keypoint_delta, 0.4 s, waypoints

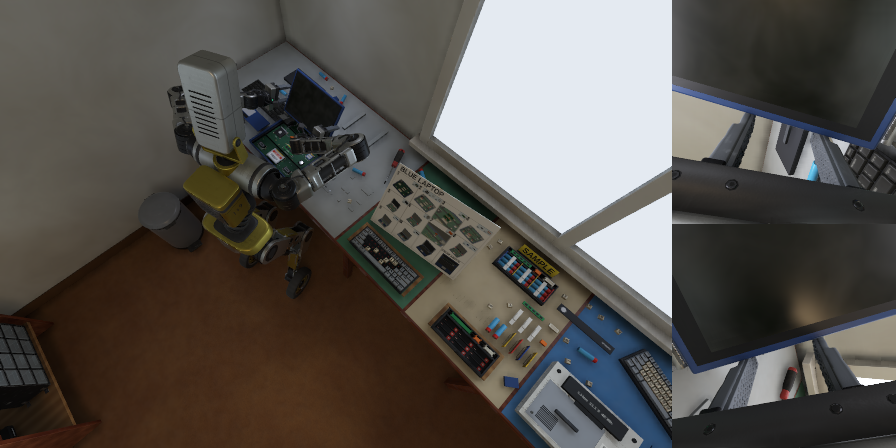R -35 1131 951, 70 39 60, 29 -92 26, 60. L -261 1131 1205, 68 39 62, -29 92 -26, 60. Base. Camera 1268, -2 91 41, 100 2 0

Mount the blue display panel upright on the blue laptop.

R484511495515461526492452508 L498511481528462509507453490 B500500500
